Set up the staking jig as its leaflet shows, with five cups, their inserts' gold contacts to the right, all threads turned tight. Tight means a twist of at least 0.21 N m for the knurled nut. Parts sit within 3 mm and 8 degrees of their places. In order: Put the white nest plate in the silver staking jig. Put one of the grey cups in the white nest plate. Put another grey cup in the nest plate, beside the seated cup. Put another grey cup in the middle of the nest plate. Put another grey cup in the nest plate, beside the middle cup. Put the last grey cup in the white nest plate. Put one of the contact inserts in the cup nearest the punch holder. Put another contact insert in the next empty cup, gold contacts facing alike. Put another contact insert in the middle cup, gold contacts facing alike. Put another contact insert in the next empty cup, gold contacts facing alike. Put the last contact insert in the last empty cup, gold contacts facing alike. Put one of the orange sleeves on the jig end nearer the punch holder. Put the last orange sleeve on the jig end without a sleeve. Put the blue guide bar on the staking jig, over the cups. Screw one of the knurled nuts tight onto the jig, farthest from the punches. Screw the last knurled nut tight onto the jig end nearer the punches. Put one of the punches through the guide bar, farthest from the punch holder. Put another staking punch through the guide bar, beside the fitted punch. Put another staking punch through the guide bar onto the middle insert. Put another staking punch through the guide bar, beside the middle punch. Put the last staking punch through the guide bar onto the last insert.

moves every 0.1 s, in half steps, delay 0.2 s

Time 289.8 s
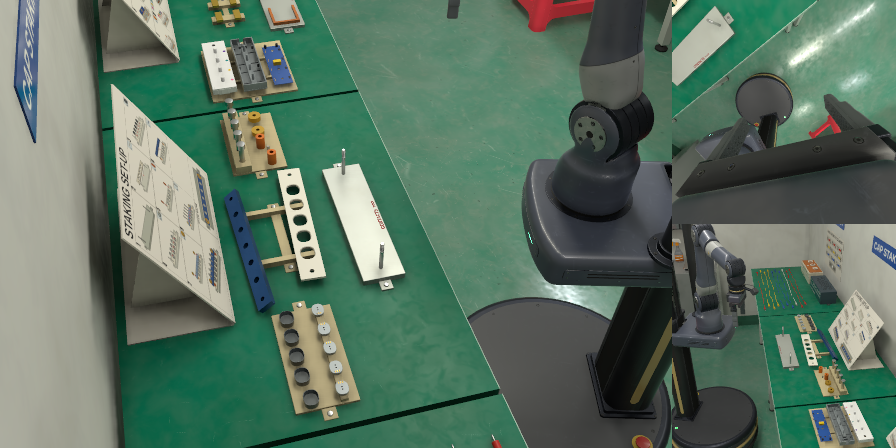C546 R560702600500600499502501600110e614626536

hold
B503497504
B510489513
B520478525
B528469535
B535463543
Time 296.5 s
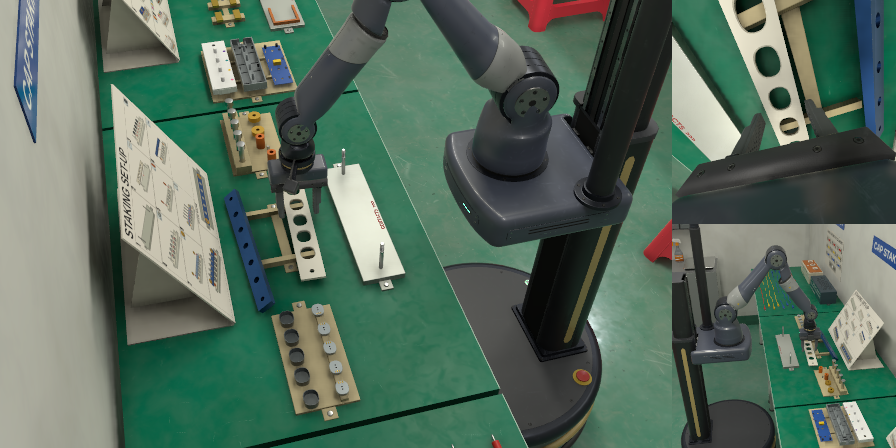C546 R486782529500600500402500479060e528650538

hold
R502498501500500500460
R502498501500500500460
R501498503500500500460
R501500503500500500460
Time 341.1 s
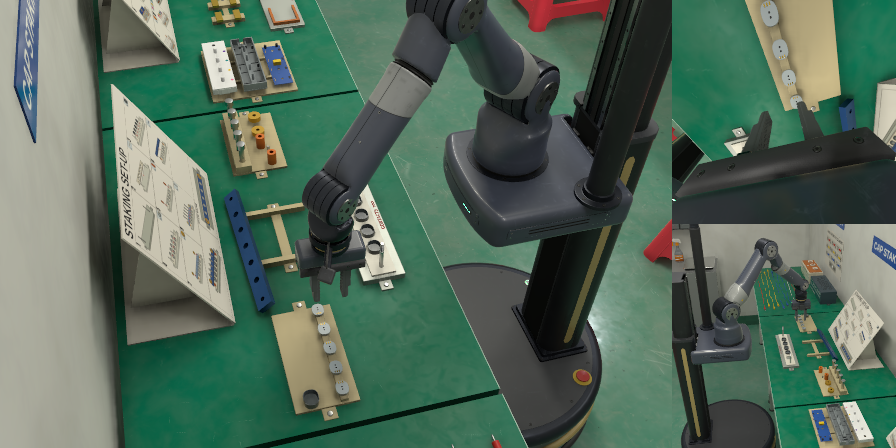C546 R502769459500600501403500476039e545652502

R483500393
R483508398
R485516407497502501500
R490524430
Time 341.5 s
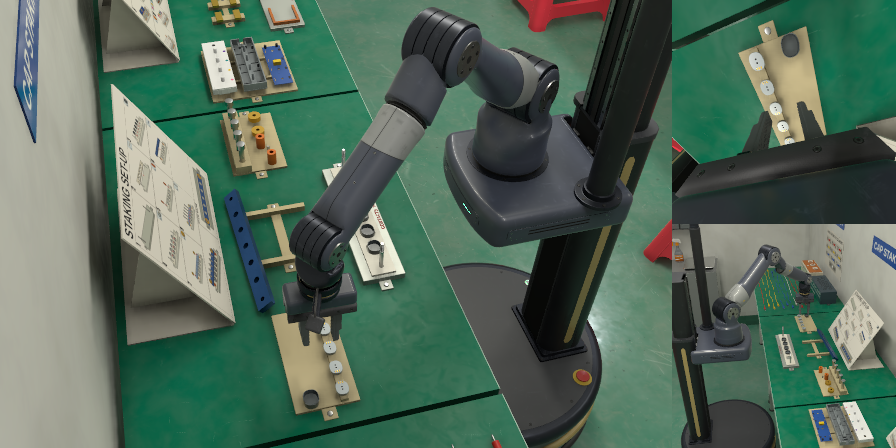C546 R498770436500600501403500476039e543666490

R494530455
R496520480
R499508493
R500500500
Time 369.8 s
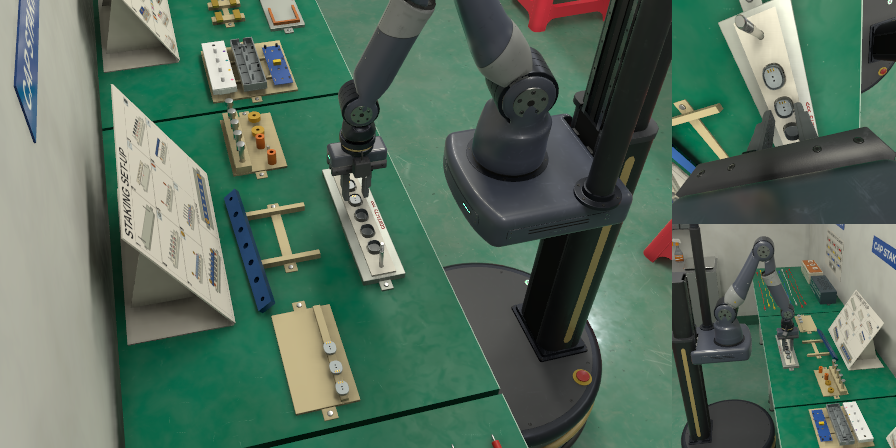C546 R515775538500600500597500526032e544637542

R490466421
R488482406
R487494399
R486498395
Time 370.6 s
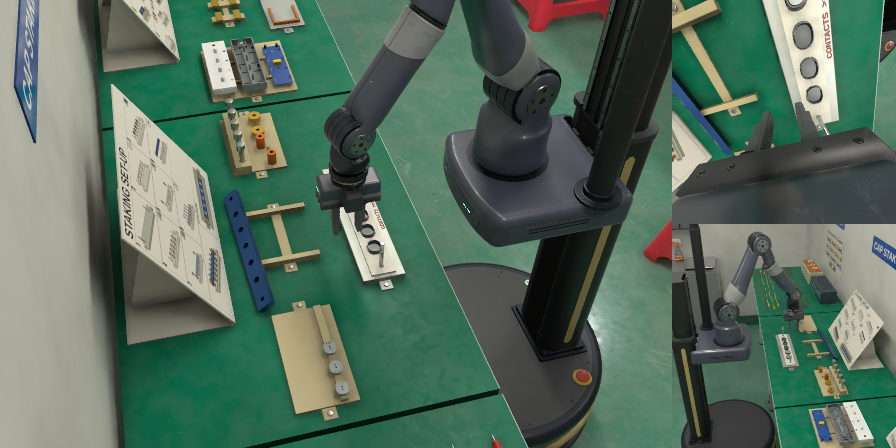C546 R509767498500600501597500526033e549638523

R486500395
R486500397
R486500397498502499500
R487502399
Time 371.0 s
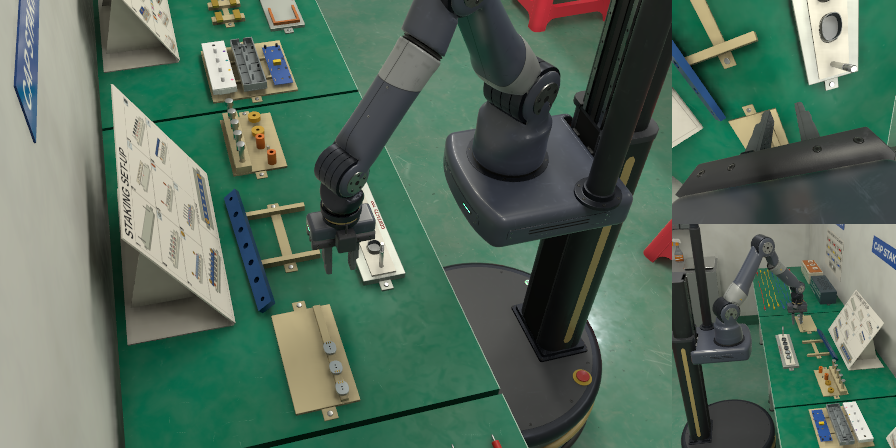C546 R506768474500600501597500526033e548644511

R487512399
R488522406
R491532434
R495536463
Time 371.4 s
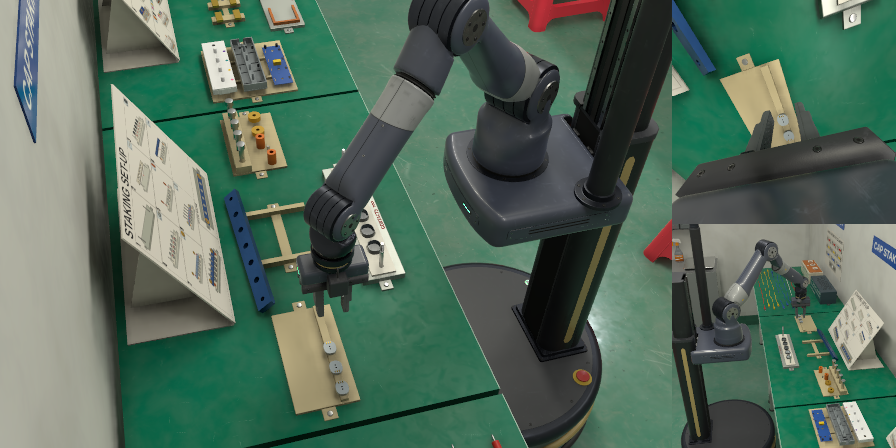C546 R503771452500600501597499525033e545654499

R498524486
R500510496
hold
hold
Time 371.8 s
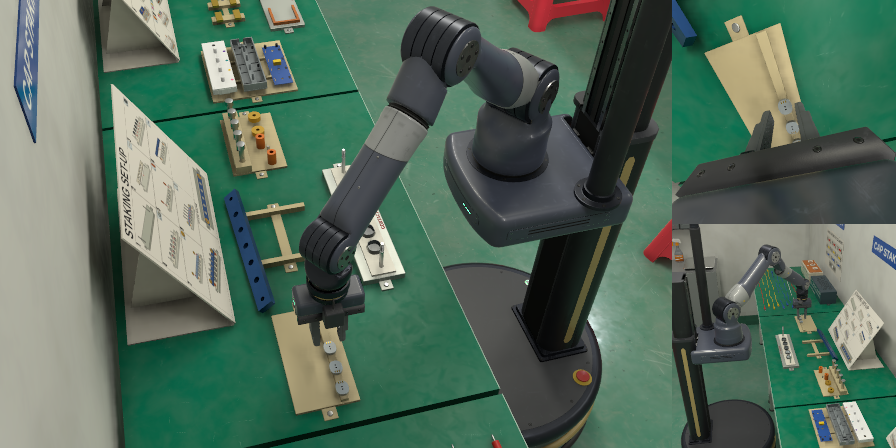C546 R502776446500600500597500525033e543660494

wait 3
R501496503
hold
R503498503
hold
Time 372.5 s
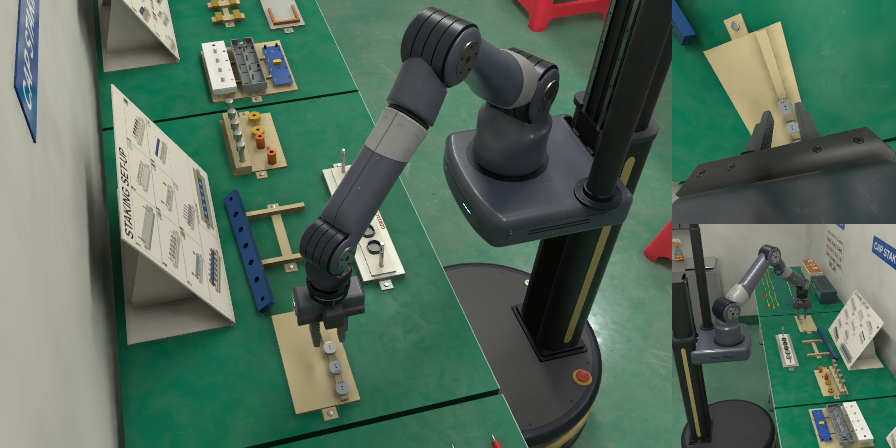C546 R503776446500600500597500525033e543660494

R501498503
hold
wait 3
R502508501500498500500
R503518499
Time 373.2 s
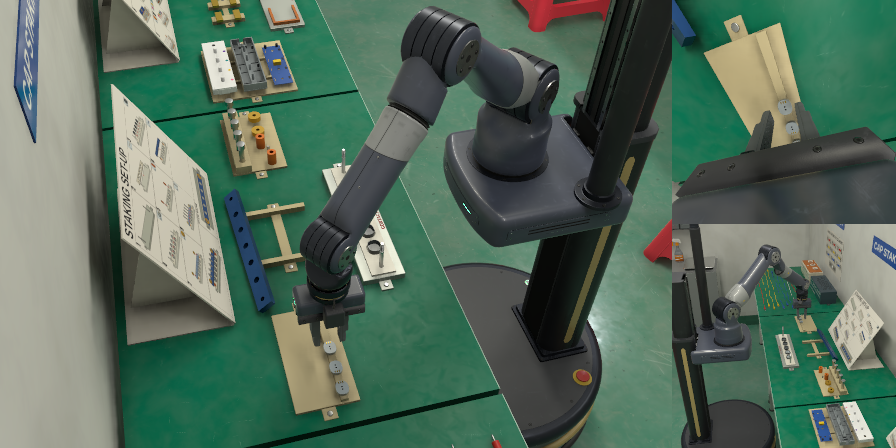C546 R503776447500600500597500525033e543660494

R503522499499498502500
R502522501
R502514501
hold
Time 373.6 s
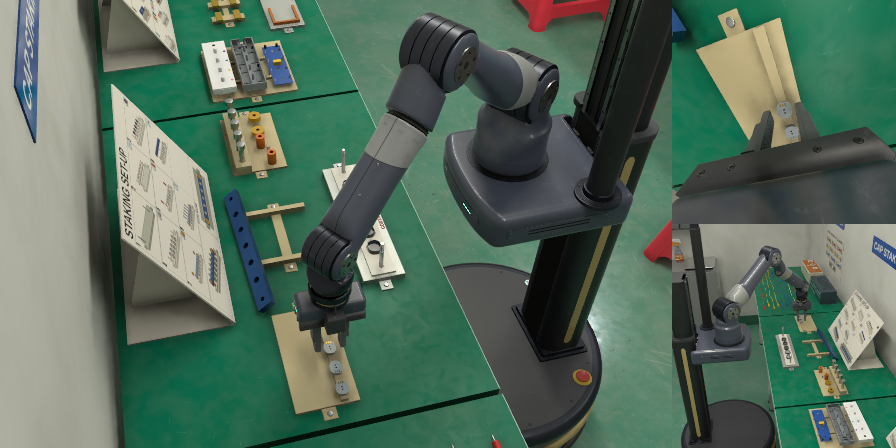C546 R503781446500600500596500527033e542662493

R501500503
R501500503500500500467
hold
hold
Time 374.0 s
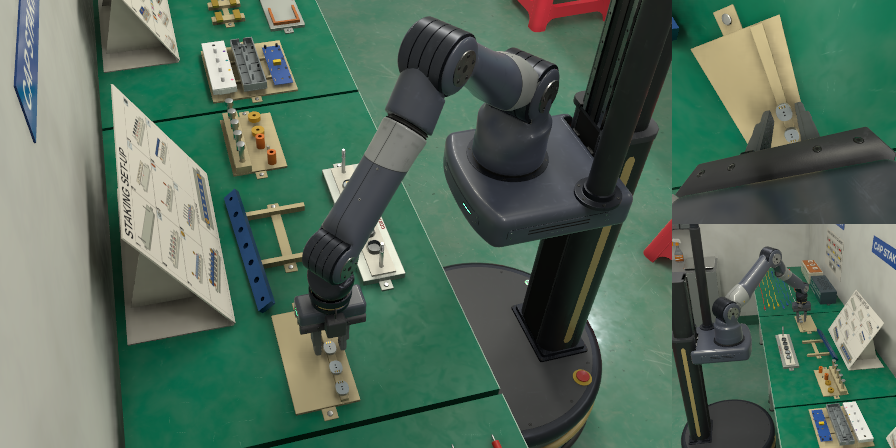C546 R503782446500600500596500527032e542663492

hold
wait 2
R502482505
R503464512
R506454536
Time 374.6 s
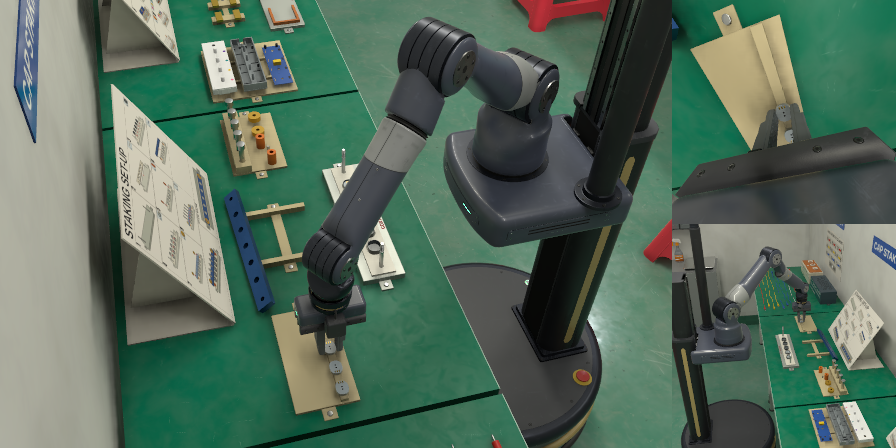C546 R503782446500600500596500527020e543662493

R511454562
R516464584
R520480597
R519490603
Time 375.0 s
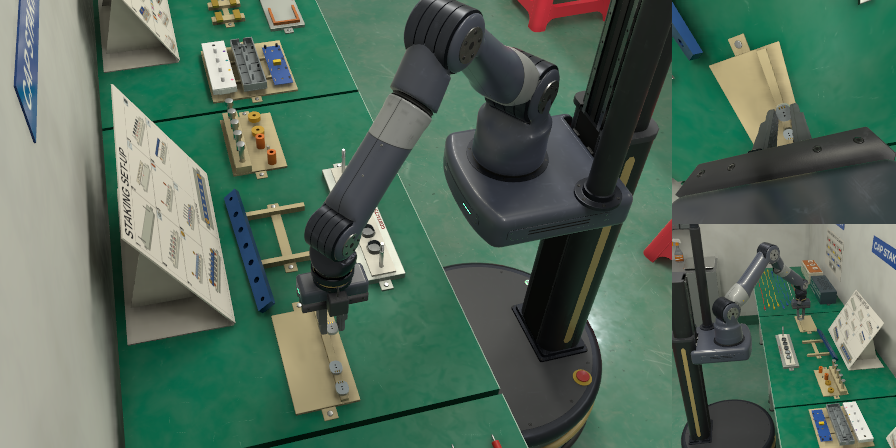C546 R504772456499600500596501527020e546651502

R520496606
R521500604501502498500
R520500606
R519498603
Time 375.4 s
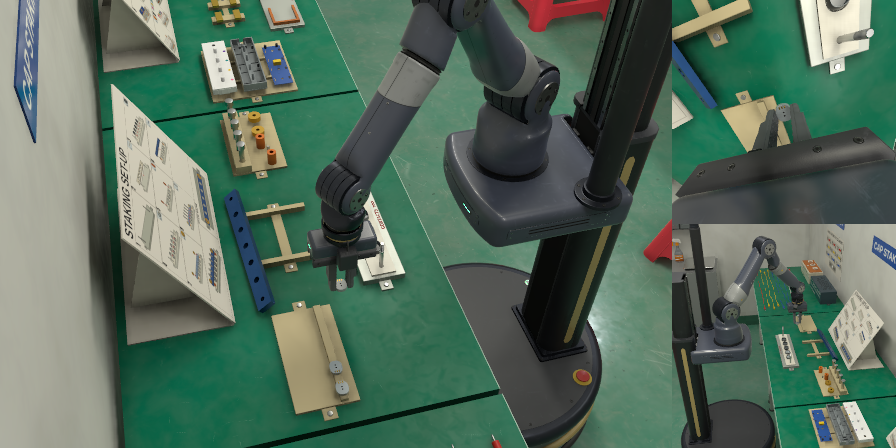C546 R509771478500600500596500527020e548643513

R521498604
R520500606
R518500605
R519504603
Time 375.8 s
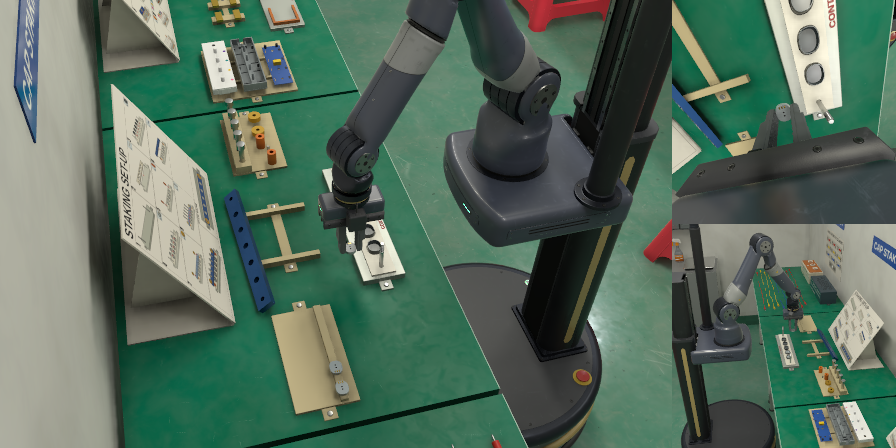C546 R513770501500600499597500526020e549637525

R520508597
R514514579
R509516552
R505512527
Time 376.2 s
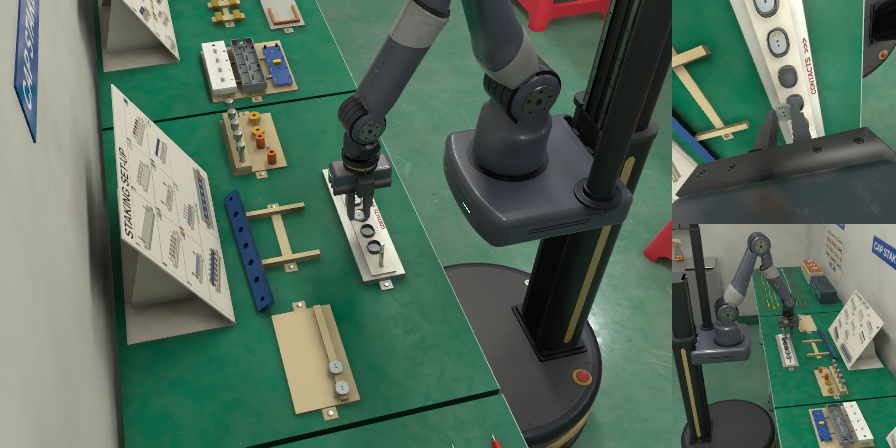C546 R517772522500600499597500526020e548635535

R501506512
hold
hold
hold
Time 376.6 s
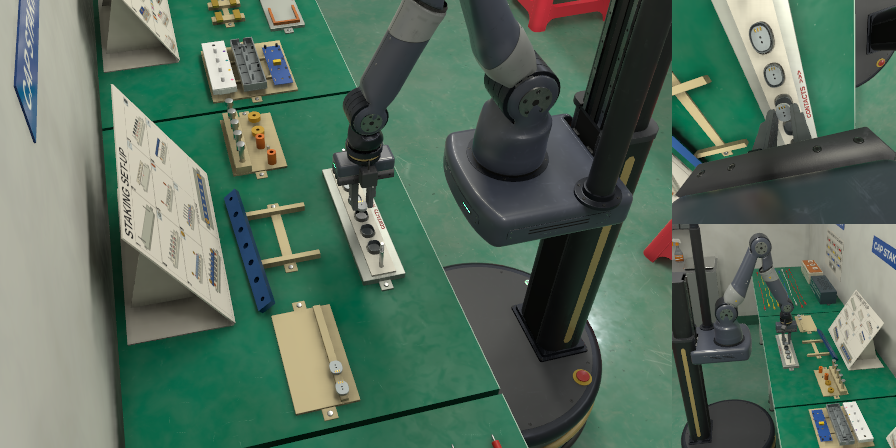C546 R518774527500600500597500526020e547636537

hold
hold
hold
R500500500
hold
hold
R502500501
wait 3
R502506501
R502514501
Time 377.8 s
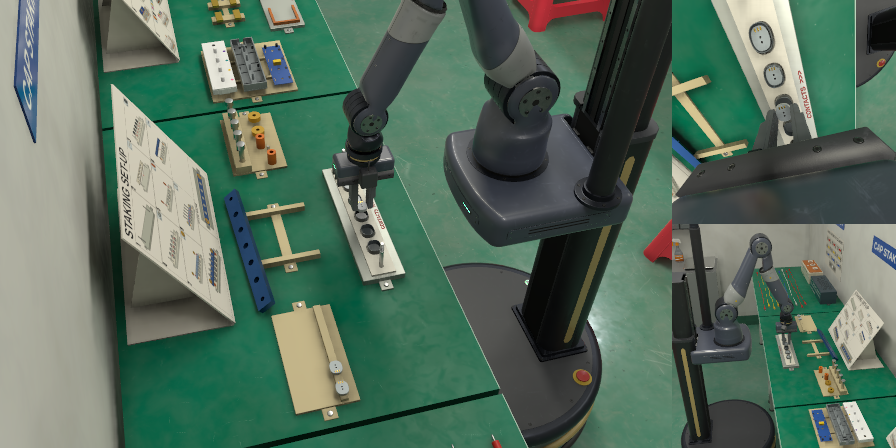C546 R518774527500600500597500526020e547636536

R502516501
R500512500
R500510500
R502510501
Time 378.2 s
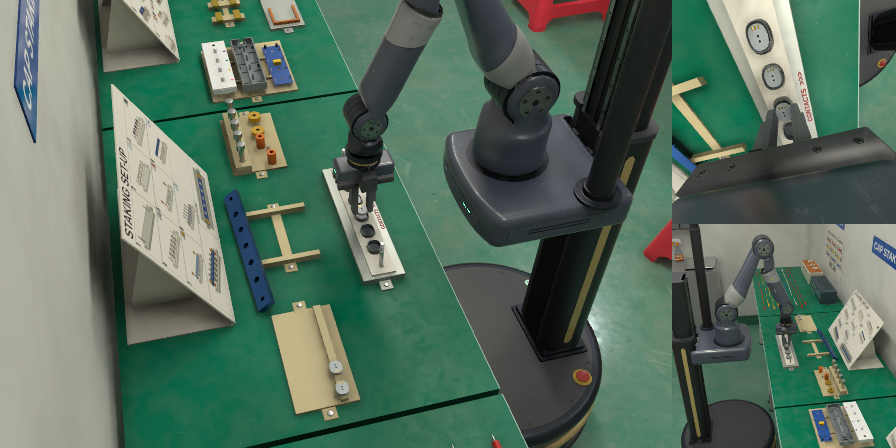C546 R518777527500600500597500526020e543638535

hold
hold
hold
R500500500500500500510
hold
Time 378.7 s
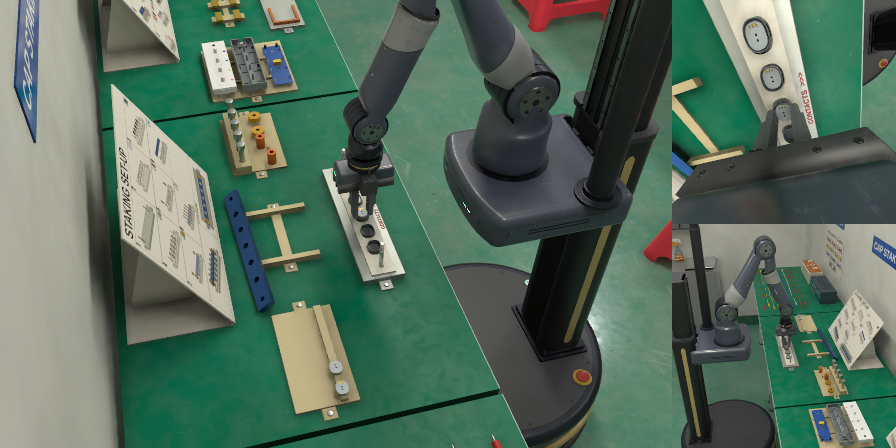C546 R518779527500600500597500526020e542639535

hold
hold
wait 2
R500482500
R501464494
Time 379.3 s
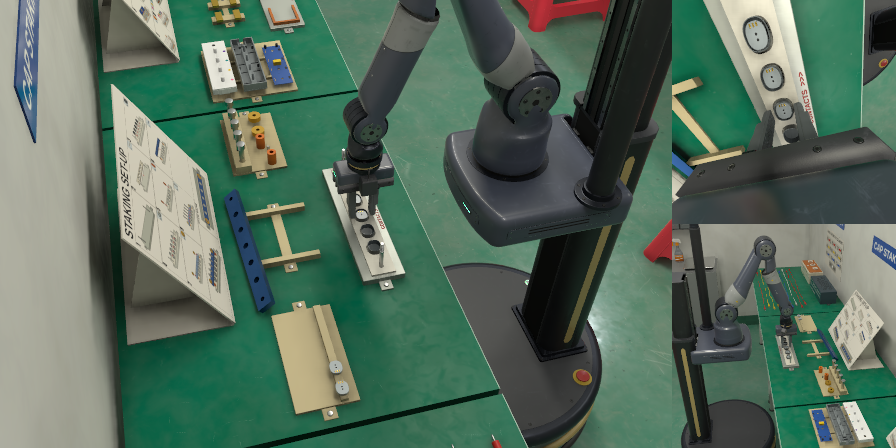C546 R518779527500600500597500526030e542639535

R500450471
R496444446
R493454424
R491472408
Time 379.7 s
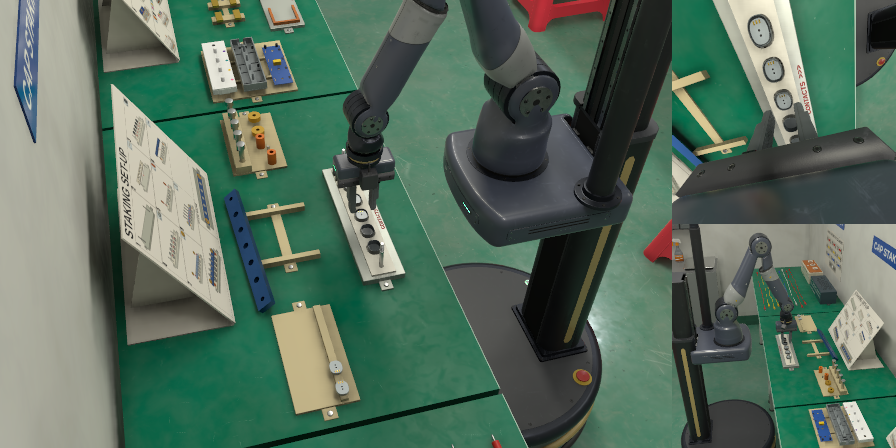C546 R517770522500600500597500526030e552634534

R491488399
R490496397
R489498394
R492500393
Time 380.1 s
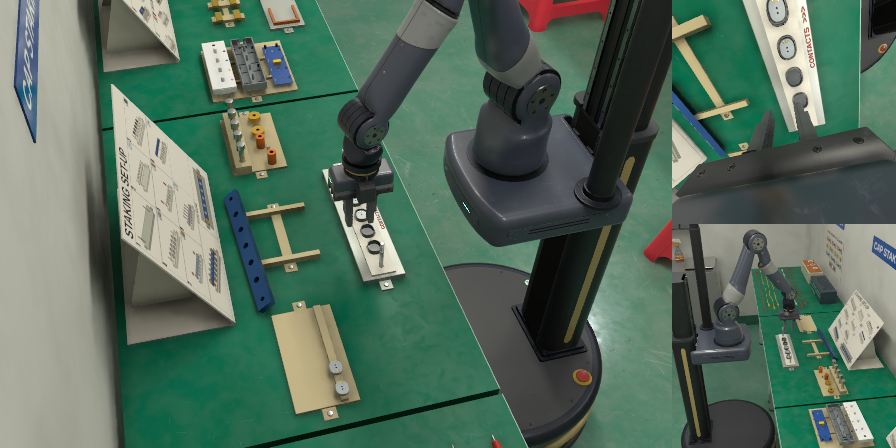C546 R516765502500600500597500526030e554635525

R491500395
R490500397
R490500397
R491498395
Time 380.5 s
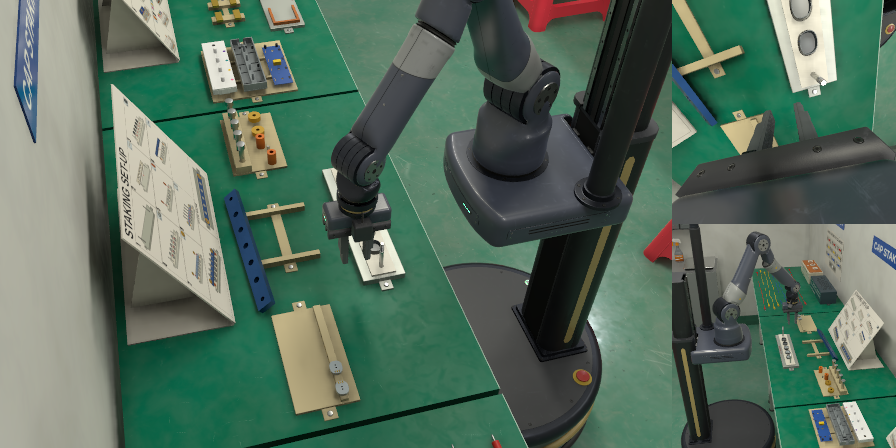C546 R513765478500600501597500526030e552641513

R490498397
R490500401
R490500397
R490504397
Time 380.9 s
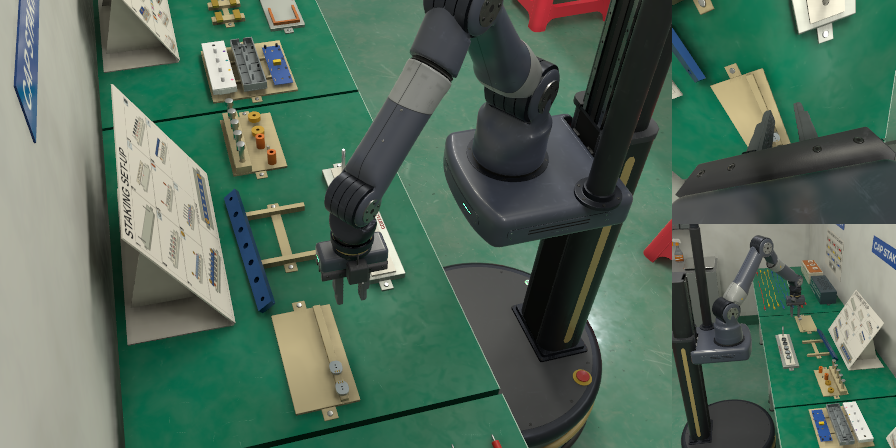C546 R511765455500600501597500526030e551649501

R490520405
R493536415
R495542443
R498542471
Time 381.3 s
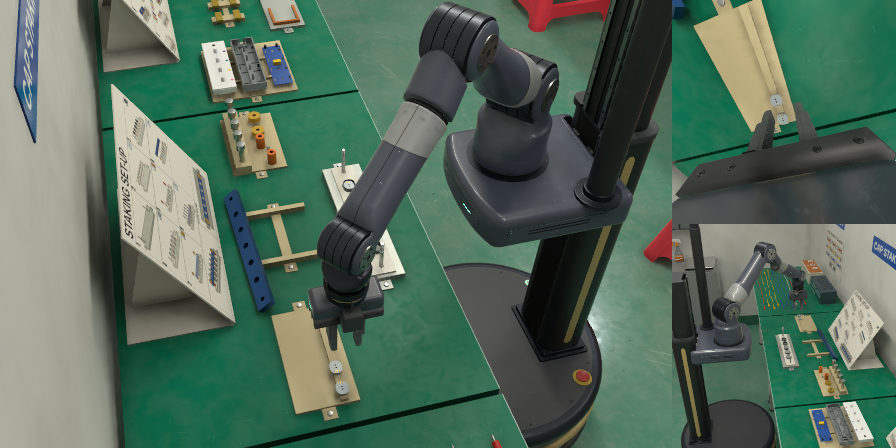C546 R509769433500600501597499526030e548662488

R498526490
R501510498
R502502501
R501500503
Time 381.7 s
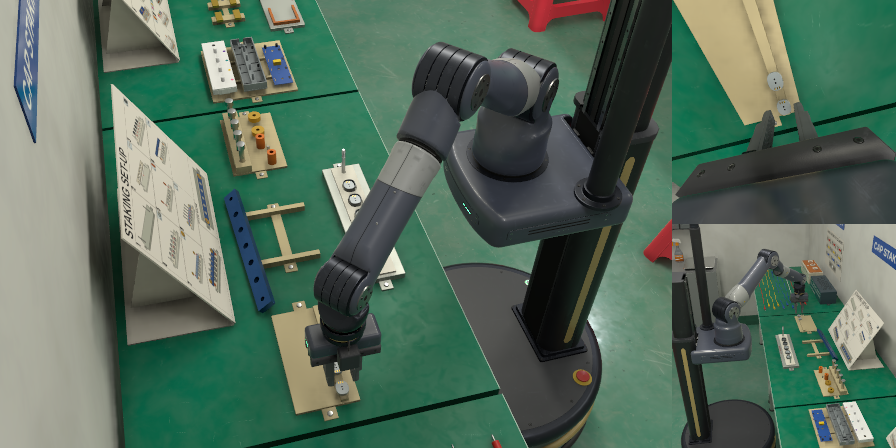C546 R508776426500600500597500526030e547668484

hold
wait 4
R501496503
hold
hold
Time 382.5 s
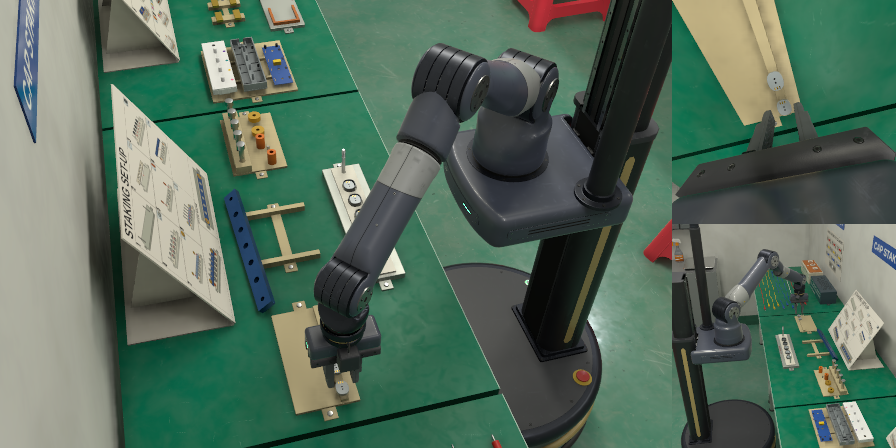C546 R508777426500600500597500526030e547668484

hold
R502508501
R502516501500498500500
R502520501
R502520501
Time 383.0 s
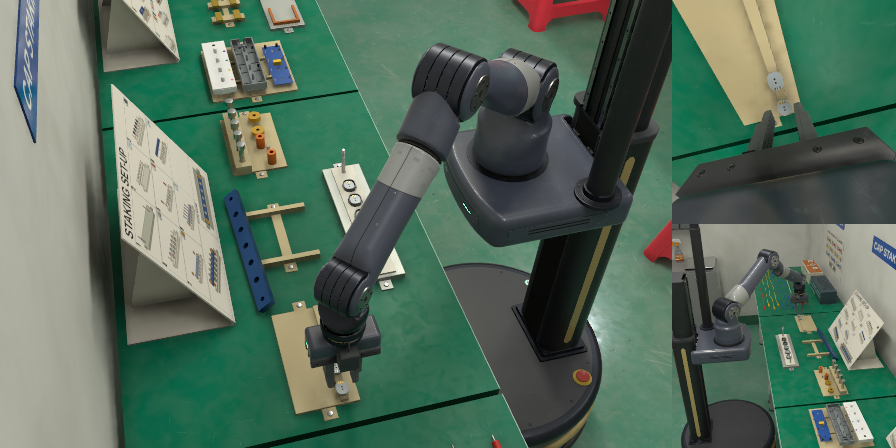C546 R508778426500600500597500526030e547669484

R502512501
R502504501
hold
R501498503499500502470
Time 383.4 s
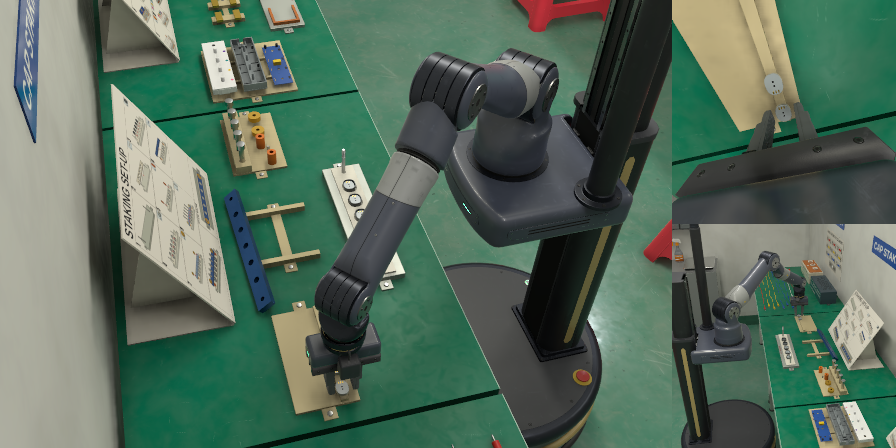C546 R509782426500600500596500527030e546671483

hold
hold
hold
hold
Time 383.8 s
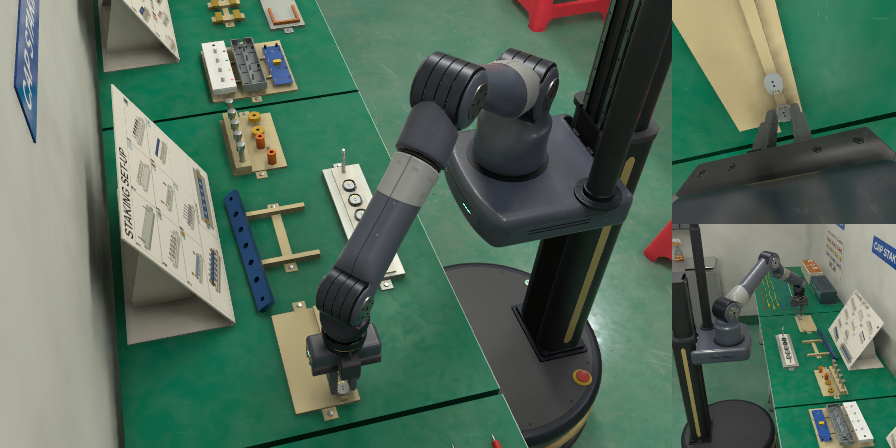C546 R509782426500600500596500527021e546671483

hold
R501484503
R502464505
R503440517
R505426533
R507432556
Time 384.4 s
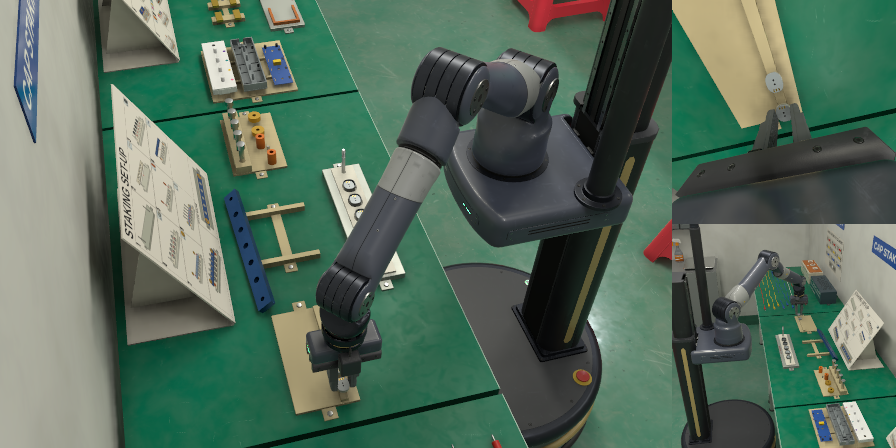C546 R509777427499600500596501527020e548666485

R512448576
R512468589
R514484599
R515494601
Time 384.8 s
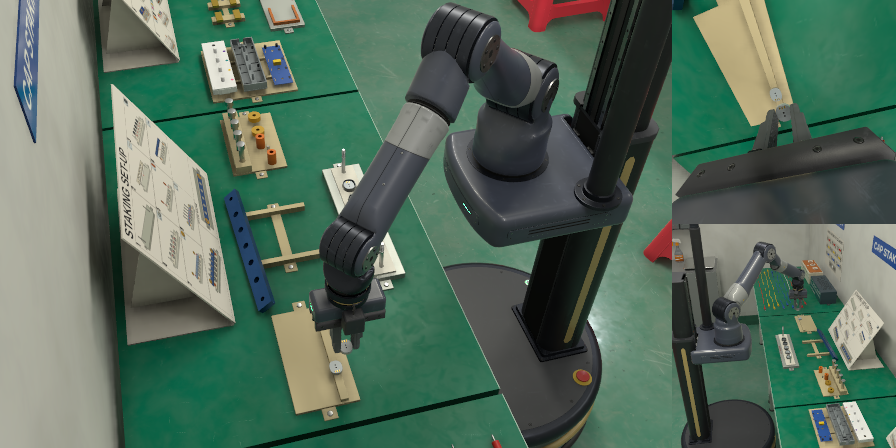C546 R510763440499600500596501527020e551651497

R515498601
R514500603503502499500
R514498603
R513498601
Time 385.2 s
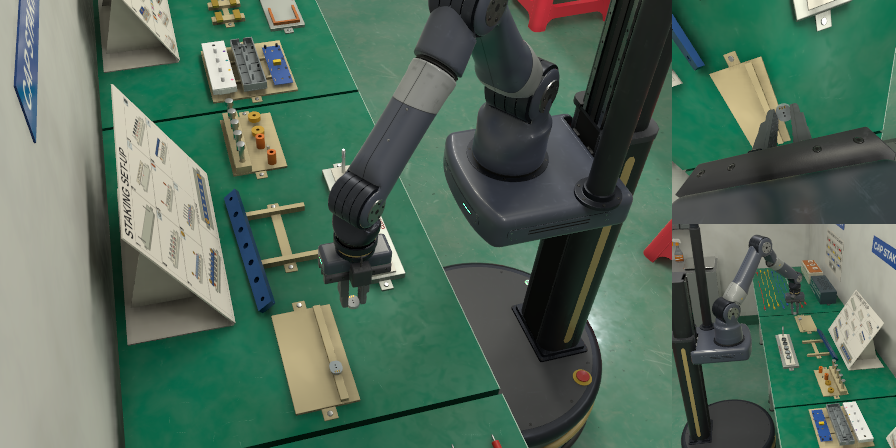C546 R513762462500600500596500527020e554642509

R513500601
R514500603
R514500603
R514502603
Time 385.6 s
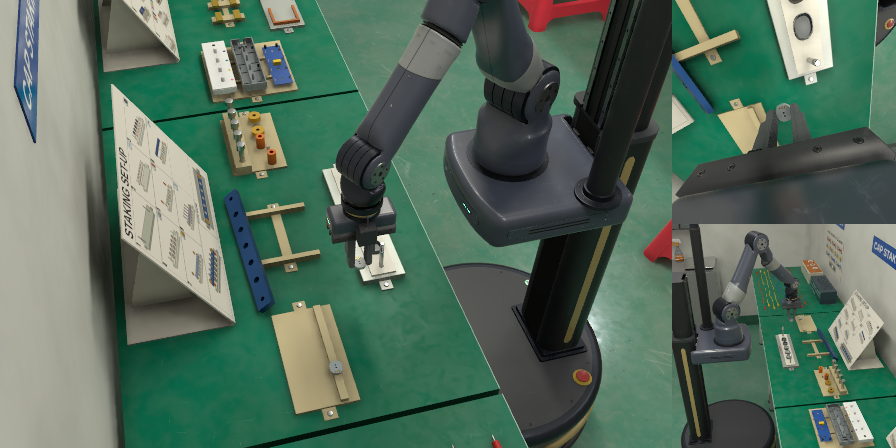C546 R516762484500600500597500526020e556636520

R515508601
R513524592
R512540580
R508546554
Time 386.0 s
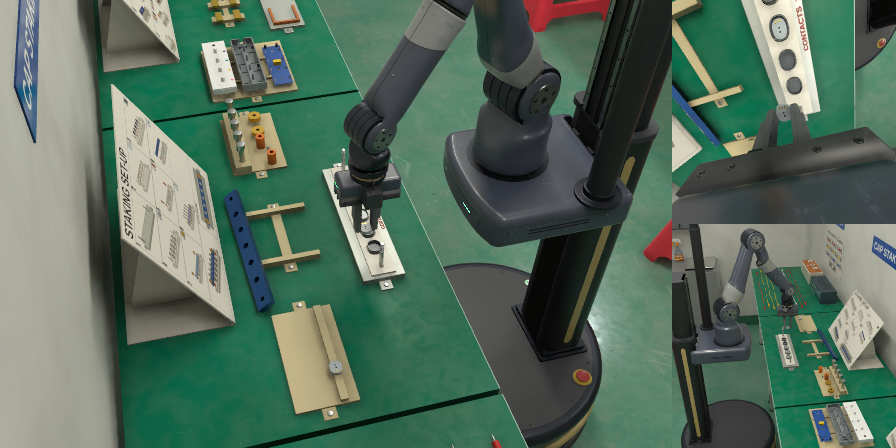C546 R519764506500600500597500526020e557632530

R505542528
R501528512
R500512504
hold
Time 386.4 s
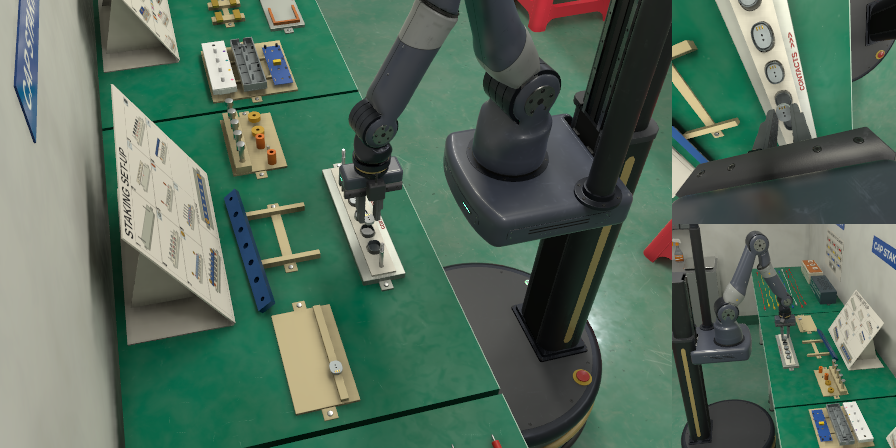C546 R521773516500600500597500526020e549636530

hold
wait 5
R500502500
hold
hold
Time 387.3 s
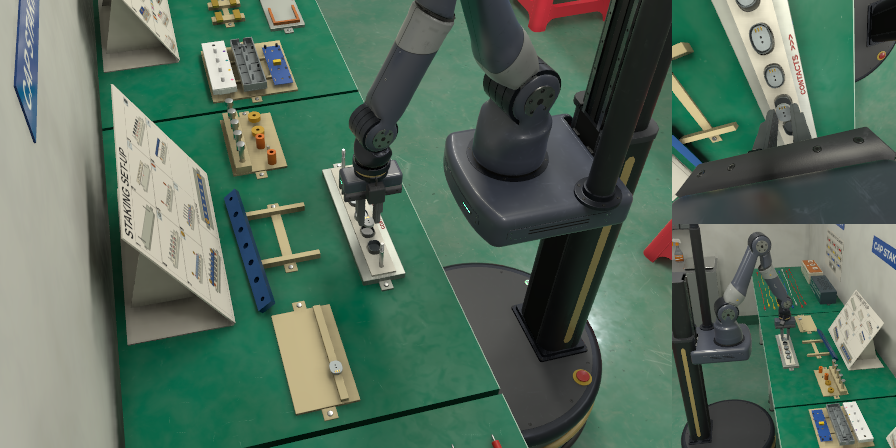C546 R521774516500600501597500526020e549636530

hold
R499506502
R498514504
R499516502
R501514503
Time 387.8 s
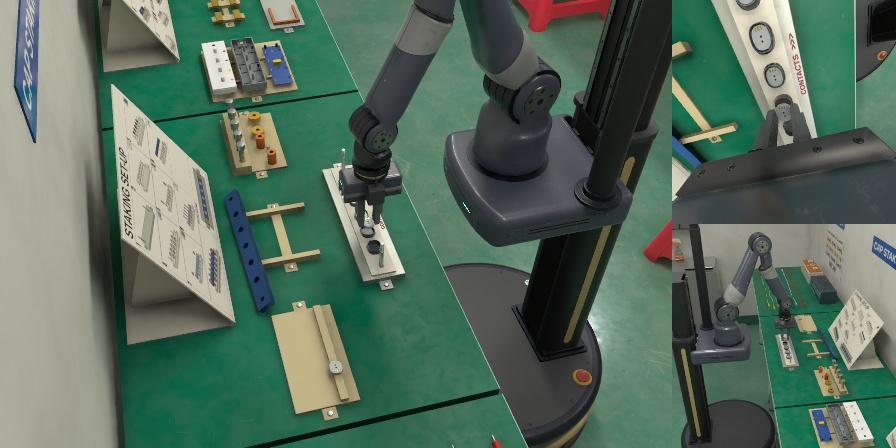C546 R521775516500600501597500526020e547637529

R501512503
R500510500
R500506500
hold
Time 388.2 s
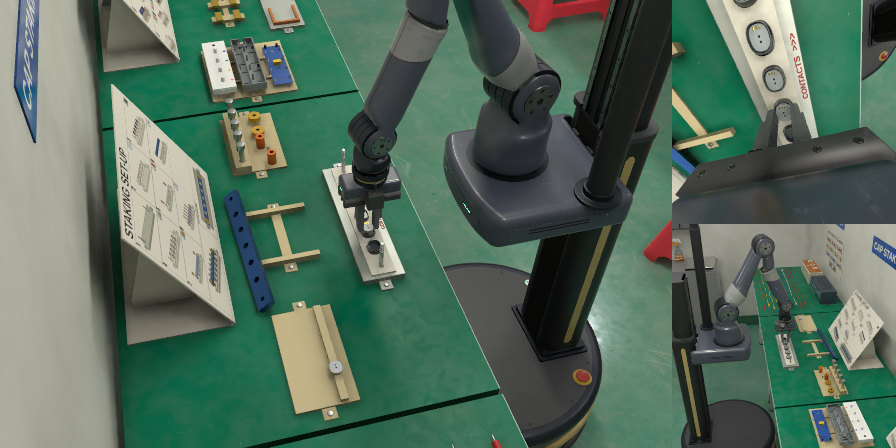C546 R520778517500600501597500526020e545639528

hold
R501500503500500500510
hold
hold
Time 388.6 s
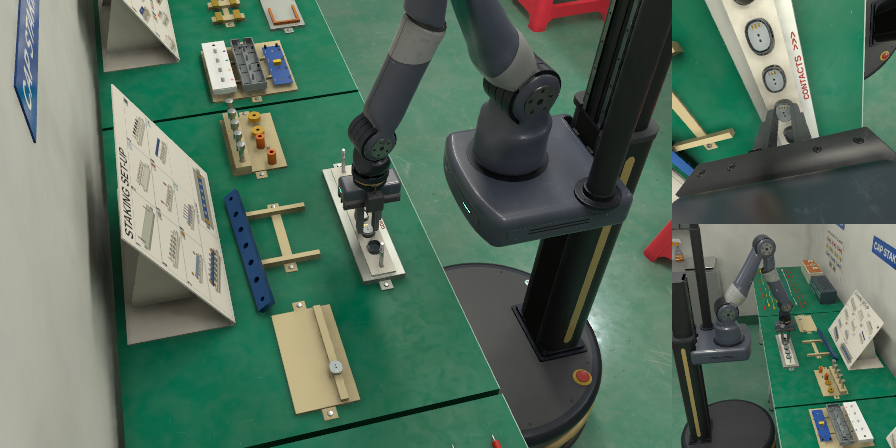C546 R520779516500600501597500526021e544639528

hold
hold
hold
R500484500
R500464496
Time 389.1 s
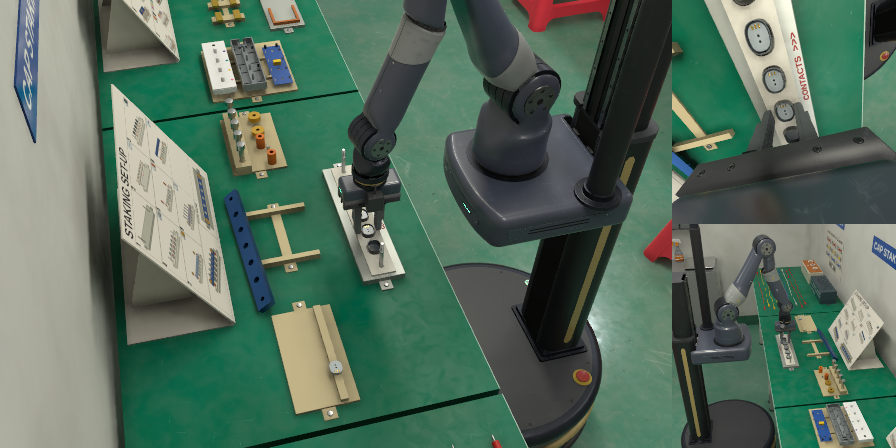C546 R520779517500600501597500526030e544639528

R498444479
R494434460
R489446438
R485462418
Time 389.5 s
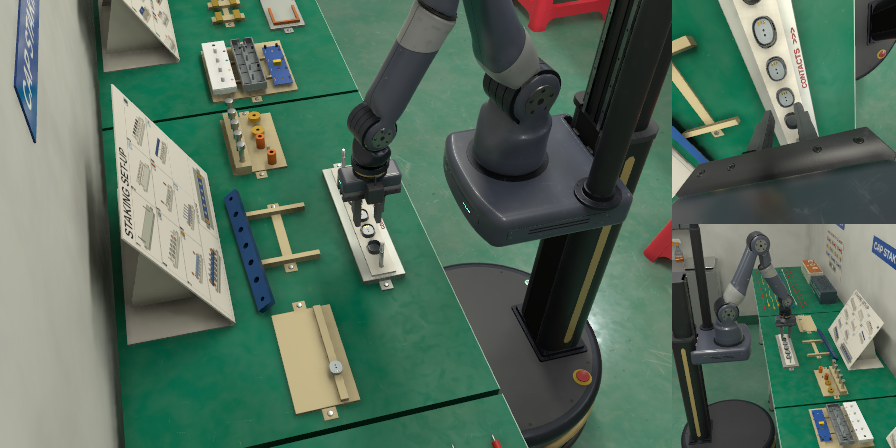C546 R519767510500600501597500526030e554634530

R483478407
R482492404498500499500
R483498402
R481498401498498499500
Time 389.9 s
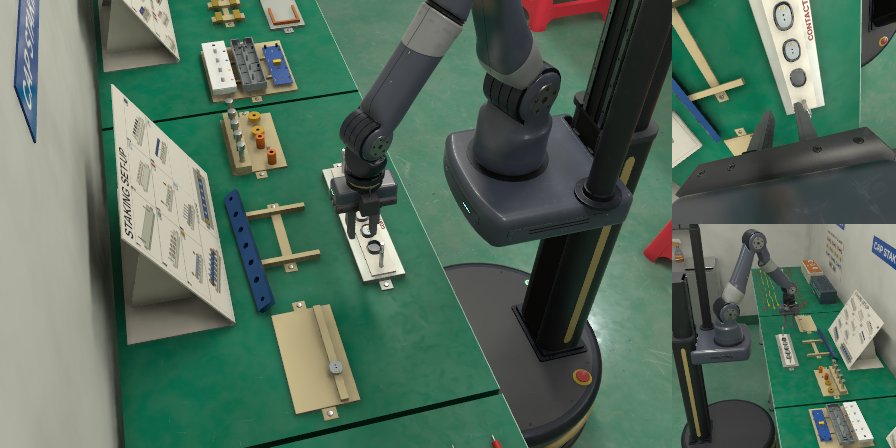C546 R516763492500600501597500526030e555635522

R482498404
R482498404
R482498399
R481500401
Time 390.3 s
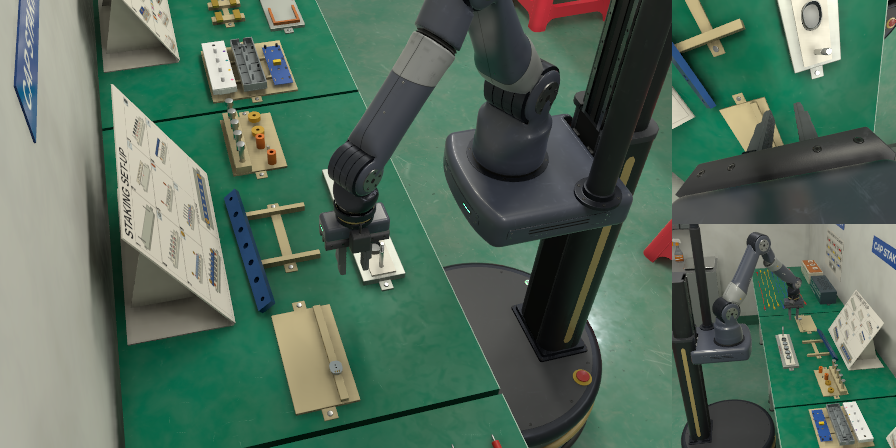C546 R512763470500600501596499527030e552642511

R482502404
R483510407
R484528414
R487546428
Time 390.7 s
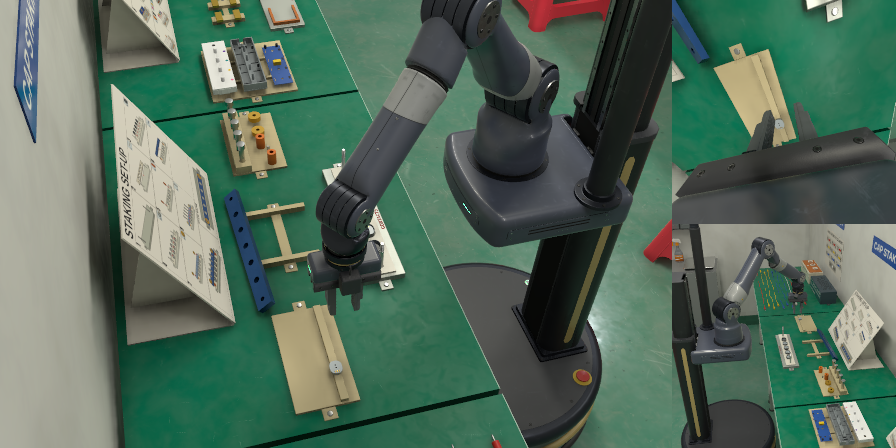C546 R508764448501600501596499527030e549651499

R492550455
R495544478
R499526493
R500512500
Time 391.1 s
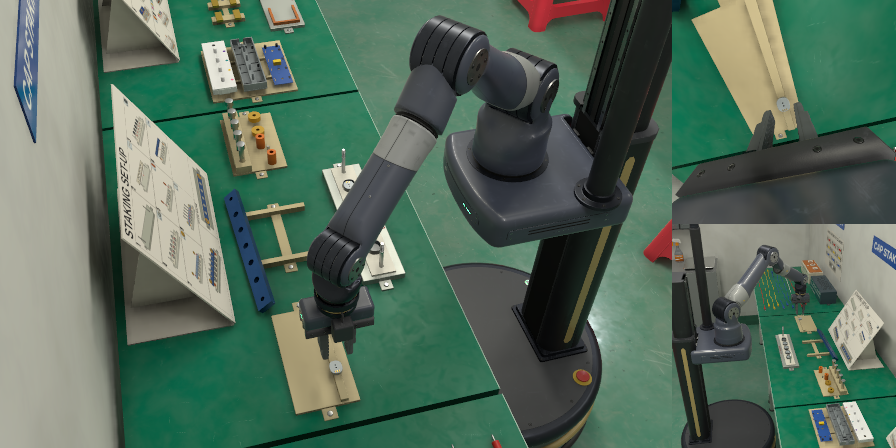C546 R506775436501600501596499527030e546663490

hold
hold
hold
hold
hold
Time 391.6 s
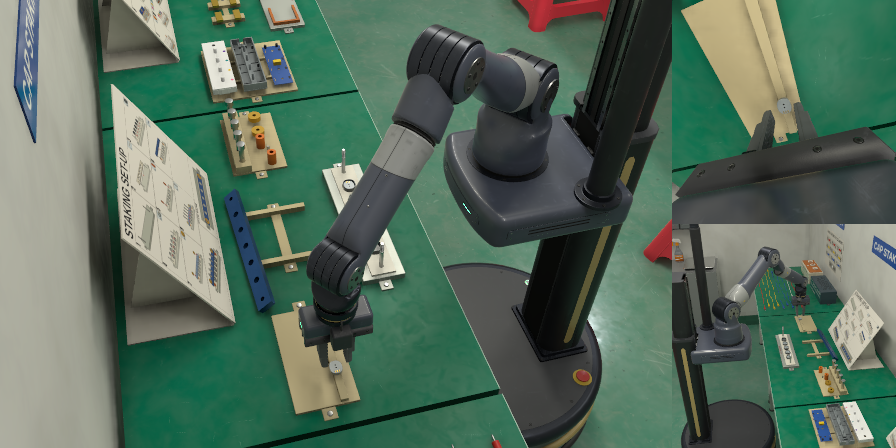C546 R506776436500600500596500527030e545664489

hold
R503496503
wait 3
R502510501
R502520501
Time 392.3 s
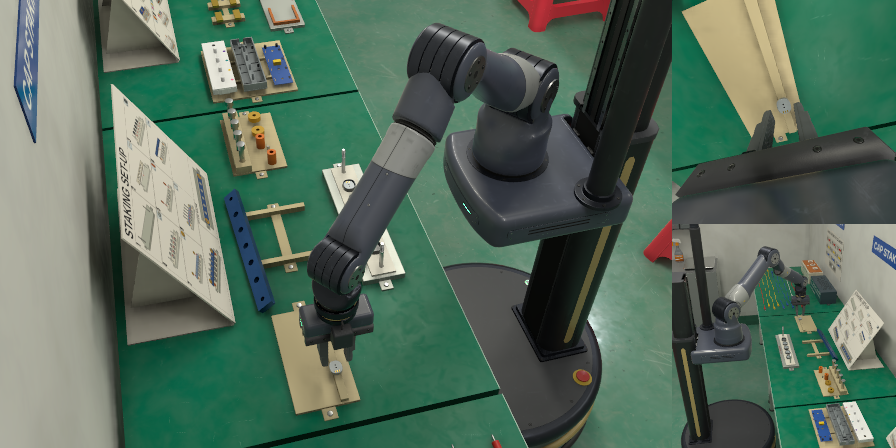C546 R506776436500600500596500527030e545663489

R502524501
R501520503
R501514503
hold
